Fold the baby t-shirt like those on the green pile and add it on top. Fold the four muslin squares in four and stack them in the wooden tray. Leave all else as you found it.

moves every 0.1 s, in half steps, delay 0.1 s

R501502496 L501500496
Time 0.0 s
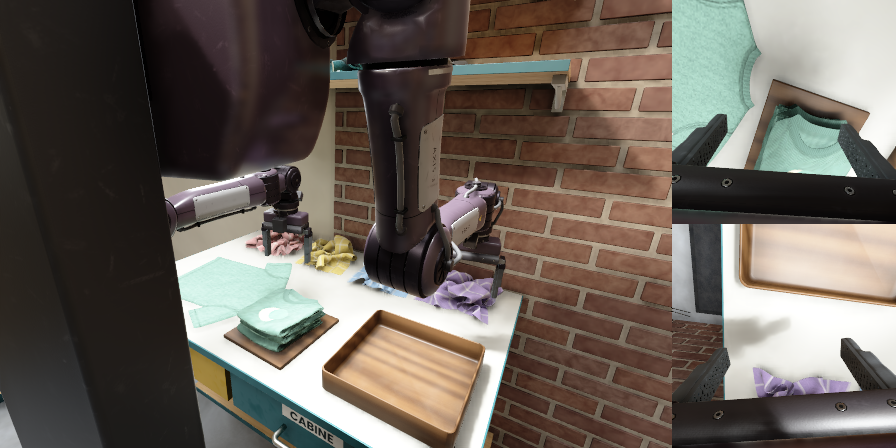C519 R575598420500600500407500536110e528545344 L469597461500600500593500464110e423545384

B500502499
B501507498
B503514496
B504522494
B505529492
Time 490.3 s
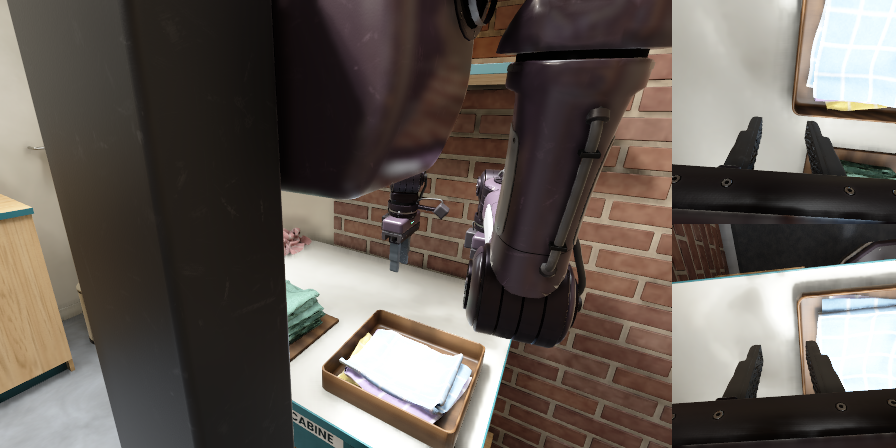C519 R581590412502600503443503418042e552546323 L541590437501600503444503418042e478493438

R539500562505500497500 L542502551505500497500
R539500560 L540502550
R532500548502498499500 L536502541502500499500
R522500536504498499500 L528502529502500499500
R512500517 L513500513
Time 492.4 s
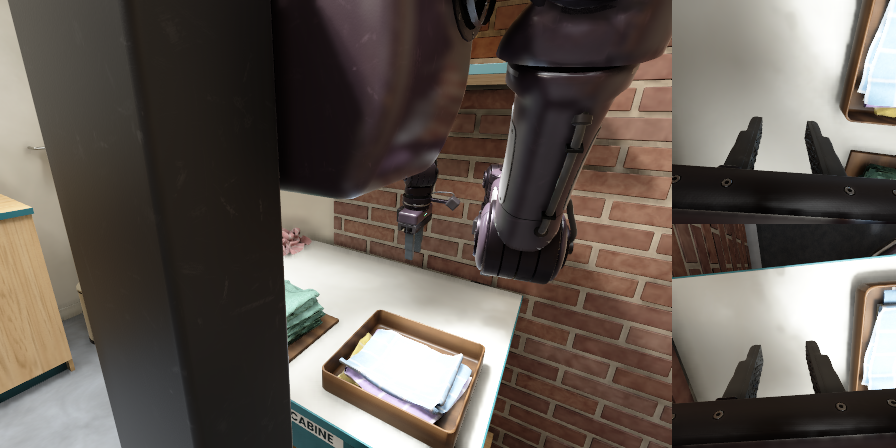C519 R591590432504600506444507417042e559539341 L552590453503600506443507418042e487492435

B502523499
B502527500
B503532500
B504536499
B504539499
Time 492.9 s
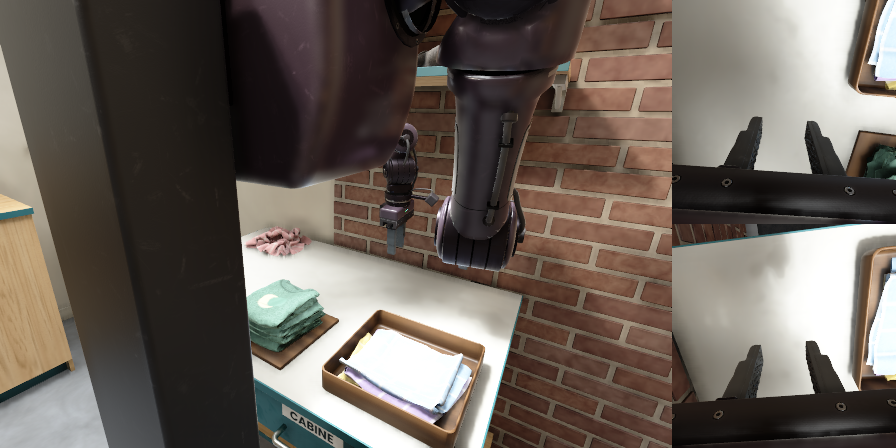C519 R579590442504600506444507418042e545539352 L539590463504600506443507418042e473492447

B504542500
B505546499
B505549499
B505552499
B505554499
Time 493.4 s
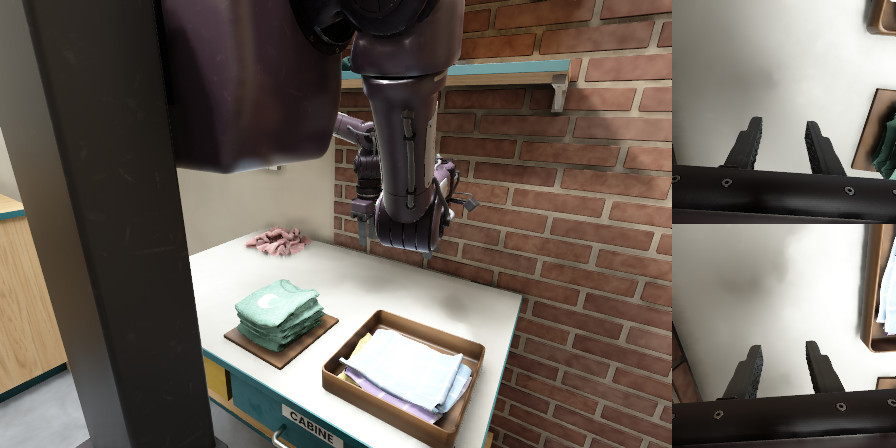C519 R562590456504600506444507418042e530539365 L522590478504600506443507418042e458492460

B505556499
B506558499
B506558499
B506559498
B506561500
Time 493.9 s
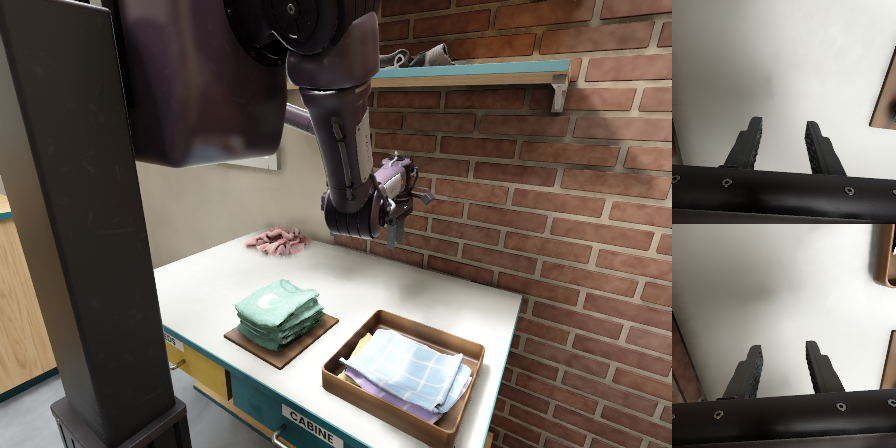C519 R539591476502600507443507418042e500538391 L500590497502600506442507419042e425492486

R479494512499500498500 B506563500
B506563500
B506562499
B506560498
B506559498
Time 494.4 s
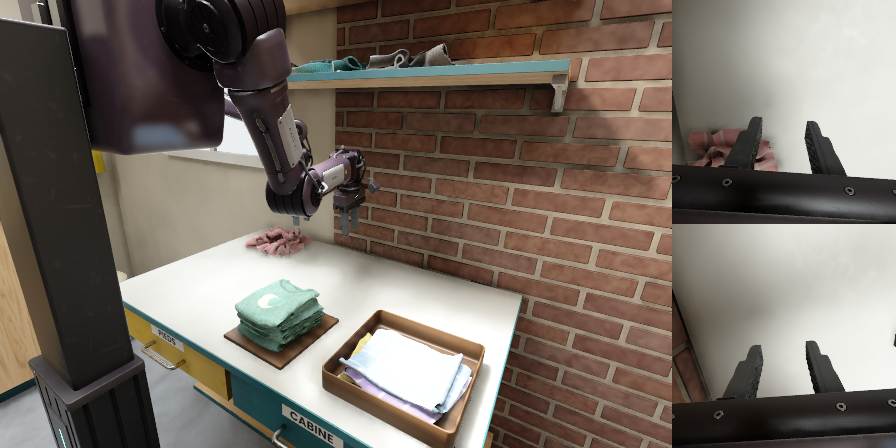C519 R511590499504600506443507418042e478538409 L471590521504600505443507418042e402492505

B506558499
R496498499 B506556499
B505554499
B505552500
B505549500
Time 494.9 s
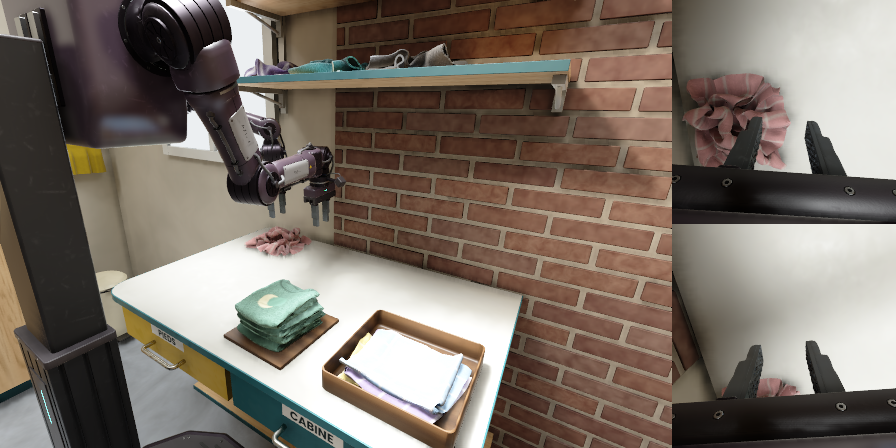C519 R488590519504600506443507418042e454538429 L448590541504600505442507419042e379492526

R501498494 B505546499
B504543499
B504540499
B503536499
B503532499
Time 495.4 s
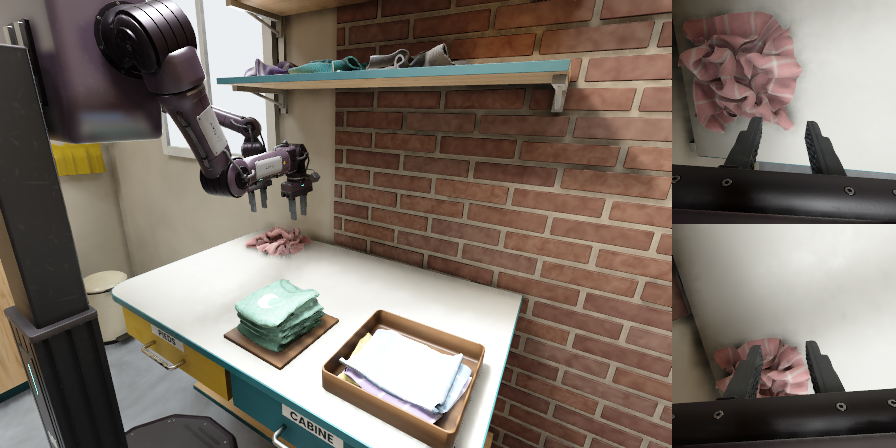C519 R468590535504600506442507419042e435538446 L429590557504600505442507419042e359492542

B503527500
B502523500
B502519500
B502514499
B501509500
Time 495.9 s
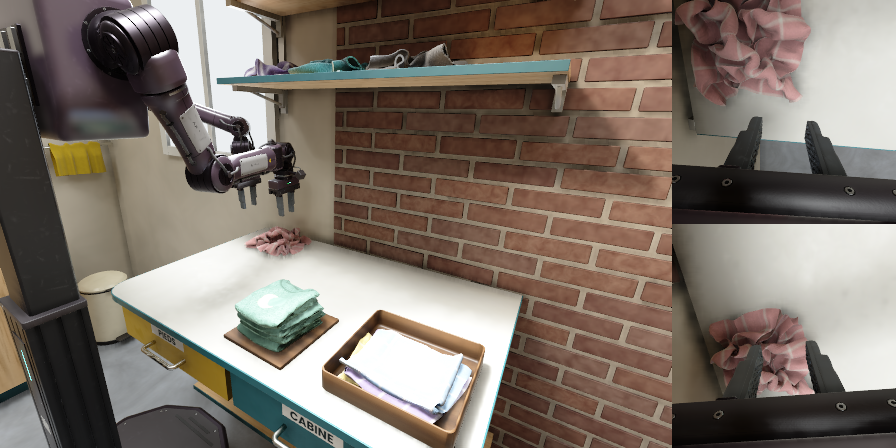C519 R457590544504600506442507419042e423538455 L418590566504600505442507419042e348492552

B500505500
hold
hold
hold
hold
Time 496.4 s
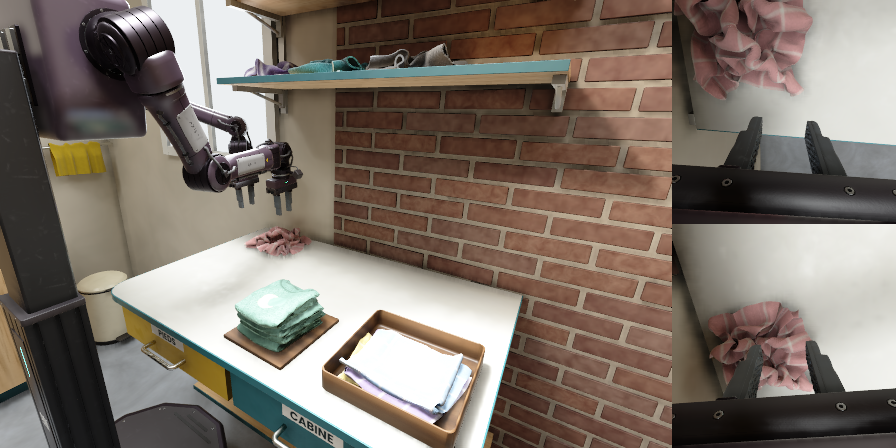C519 R456590546504600506442507419042e422538457 L416590568504600506442507419042e347492553

hold
hold
hold
hold
hold
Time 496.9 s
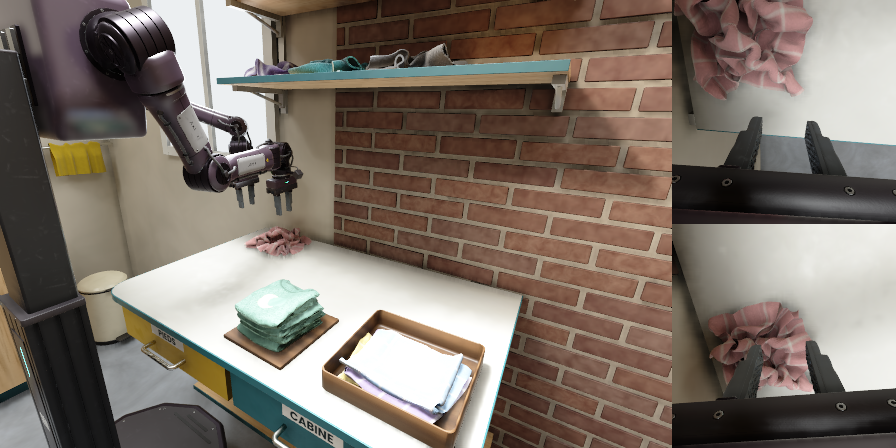C519 R456590546504600506442507419042e422538457 L417590568504600506442507419042e347492553

R499502498 L499502498
R499514498e503512507 L499514498e507518496
R499530498e503530507 L499530498e507534497
R499542498e503538507 L499542498e507544496
R500550498e504536507 L499550498e508548494
R500546498e504536507 L499544498e507546496
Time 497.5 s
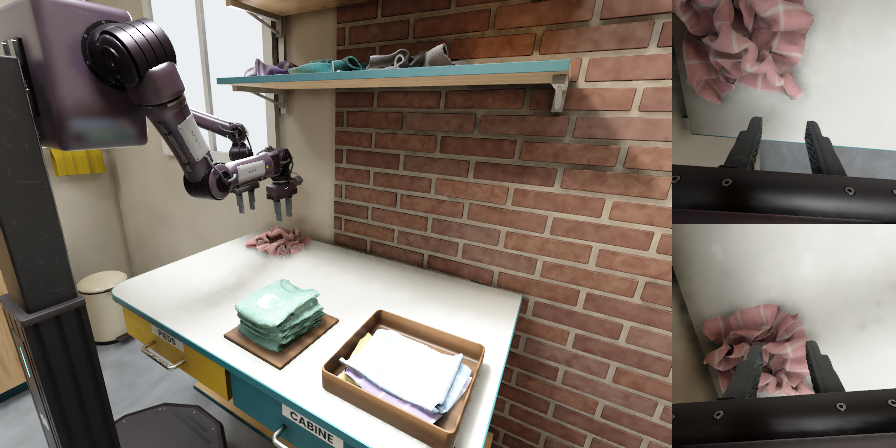C519 R455598546504600506442507419042e422546457 L417598568504600506442507419042e347501553

R499540498e503536507 L499540498e507542496
R499536498e503536507 L499538498e507540496
R499536498e503536507 L497536497e507540497
R499534498e503536507 L499532498e505540497
R499526498e503536507 L499524498e504536499
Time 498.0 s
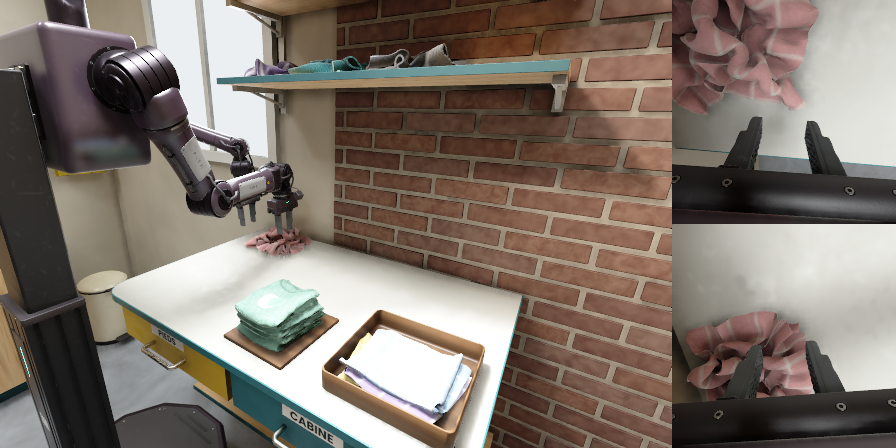C519 R456609546504600506442507419042e422555457 L416609568503600506442507419042e347510553

Re503520507 L499512498
hold
hold
R499500498
hold
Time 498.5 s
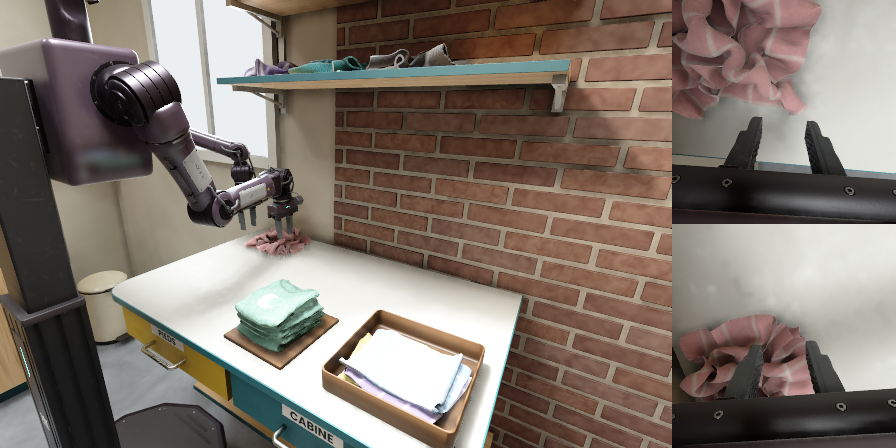C519 R456612546504600506442507419042e421560457 L417612568504600506442507419042e347514553

R498500500
R494508499498500501500 L497508495498500501500
R490518500 L494518488498498501505
R487528503495498503500 L493528484495498503500
R485536503493496504500 L494534482493498504506
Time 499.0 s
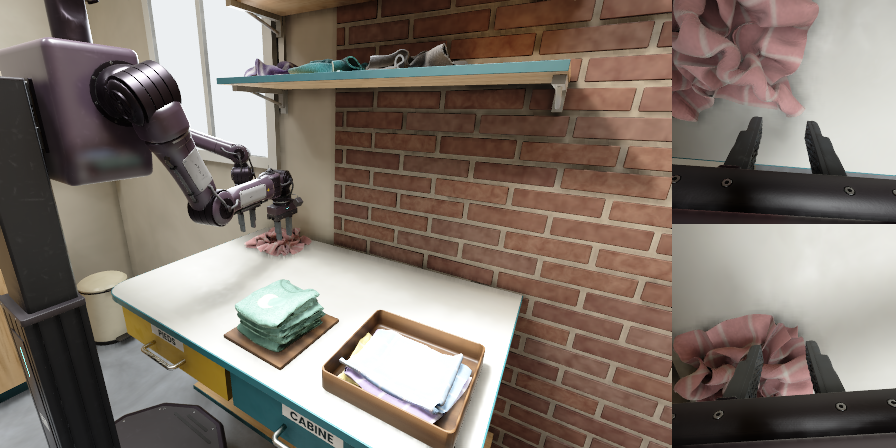C519 R455615546503600505442506419042e421560457 L416615567503600504442505419042e347515553

R490540500493498503500 L494540488495498503500
R496542499496500501500 L497540493498498501500
R499542498 L497542495
R499540498 L499540496
R499534498 L499534498500500500500
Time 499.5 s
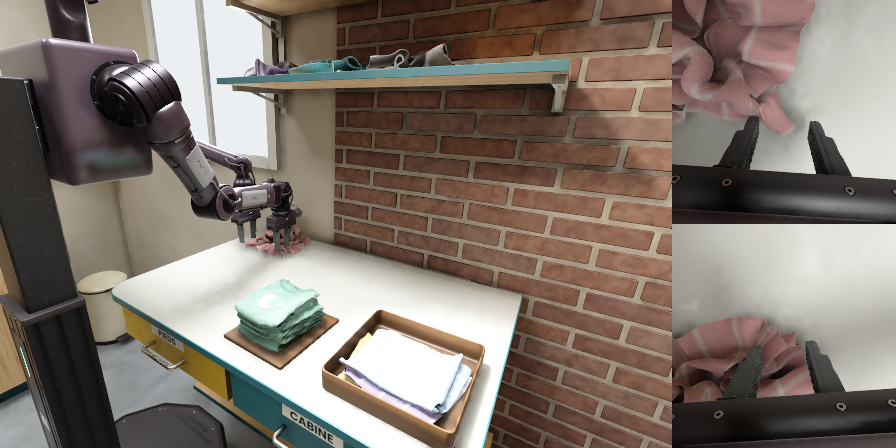C519 R452626547500600500443500418042e422557462 L416626565500600500443500418048e352521548

R499526498 L499524498
R499514496 L497512497
L496504499
R499500496500500500497
L499498498
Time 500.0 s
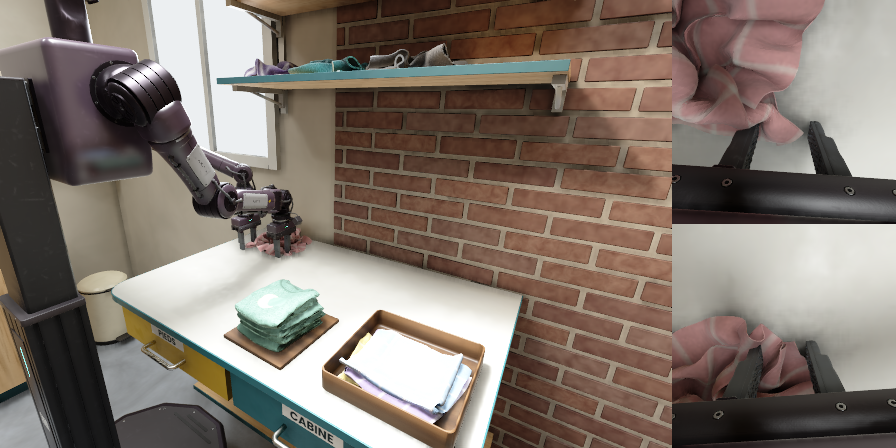C519 R452632547501600500443501418042e423557462 L416632565500600500443500418048e354525545

hold
hold
hold
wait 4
L495496497
L493494496
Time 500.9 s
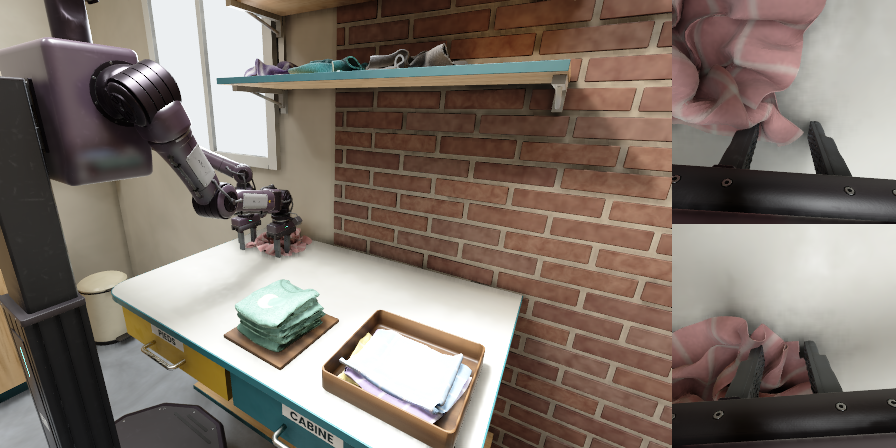C519 R453632547501600500443501418039e423557462 L416632565500600500443500418048e354525545

hold
L497496497
hold
hold
hold
L499500498
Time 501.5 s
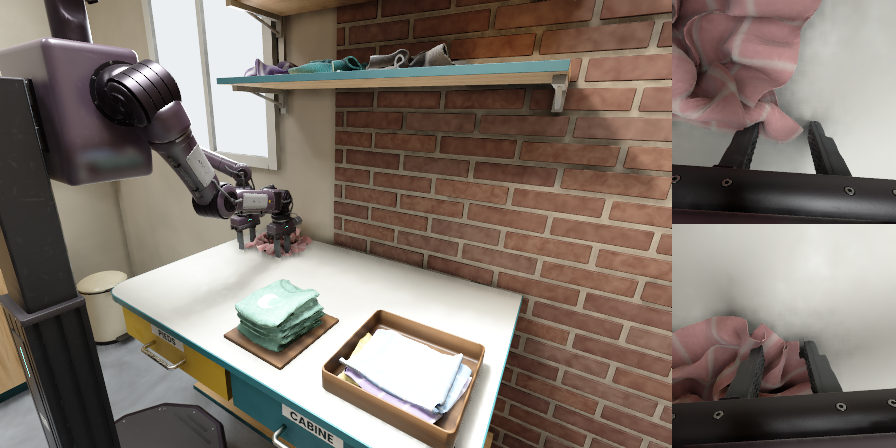C519 R452632547501600500443501418039e423557462 L415632564500600500444500417048e353524546

R499502498 L499502498
R499504498 L497504497
R499504496500500502495 L497504497500500500493
hold
L499502498
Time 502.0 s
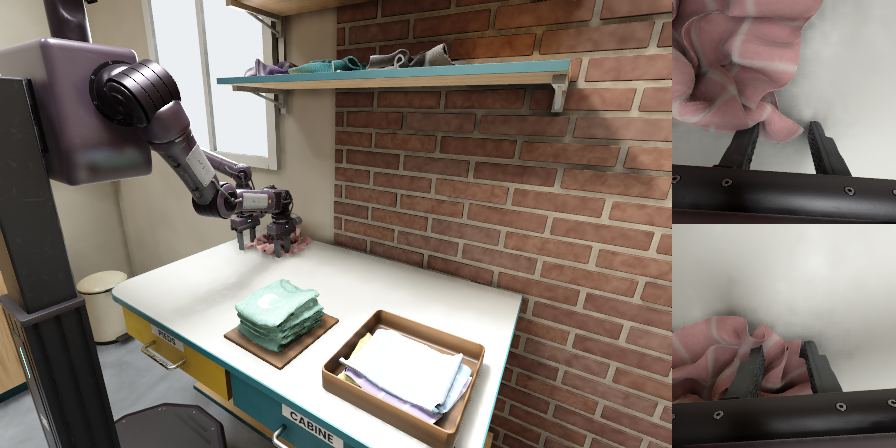C519 R453632547500600501443501418039e423557463 L415632564500600500443500418048e354525545

hold
L497502497
hold
R497506495498500500495 L495502497500500502492
L497504497
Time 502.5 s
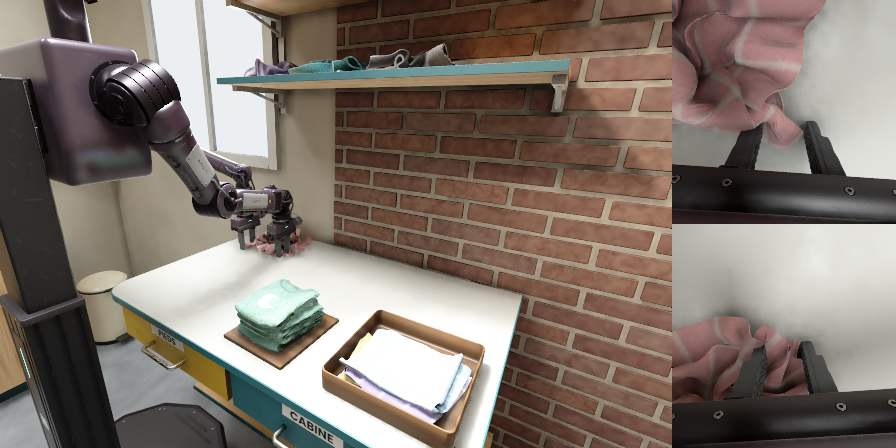C519 R453632547501600501443501418029e423557463 L415632565500600501443501418034e354525545

hold
R497504495500500502500
R497504495500500502494 L495504497498500500493
L495506497
R499504496498500501494 L495506495500500502493
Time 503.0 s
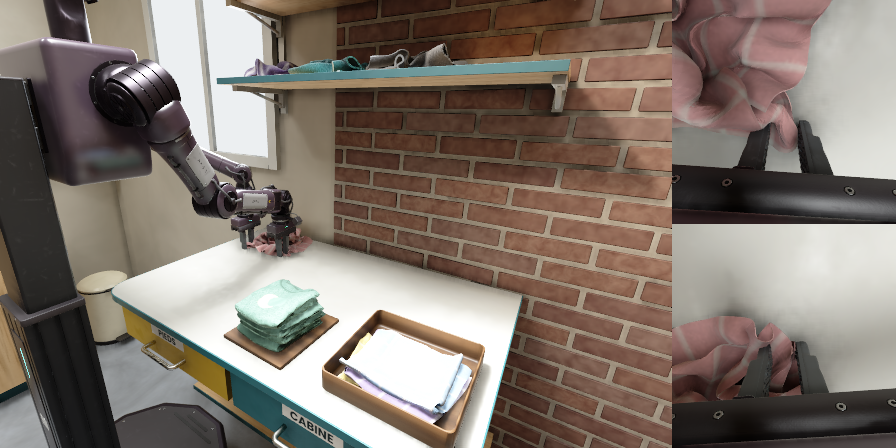C519 R453632547501600501443501418023e423557462 L415632565501600500443501418026e354525545

hold
R497504495500500502495 L493504494498500501493
hold
R499504496498500500493 L495504497500500500493
R499504496498500500493 L495504497500500500493
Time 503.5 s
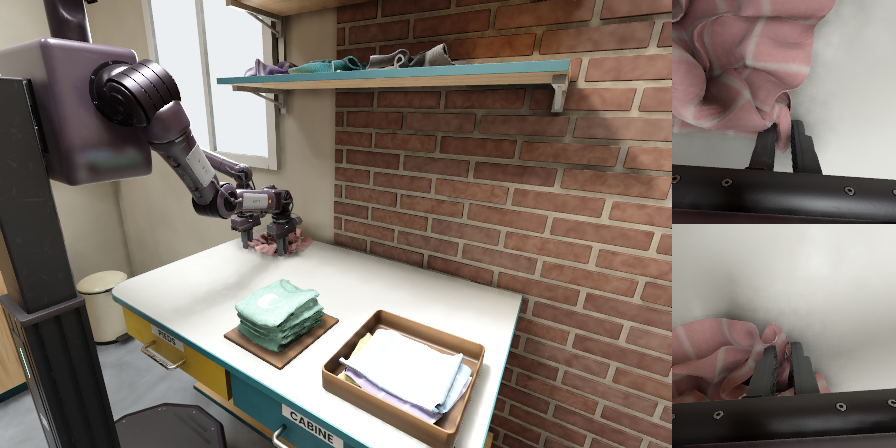C519 R453632547501600501444501417008e423557463 L415632565500600501443501418005e354525545

hold
R499504496500500502495 L495506497
hold
R499504498
L495504497
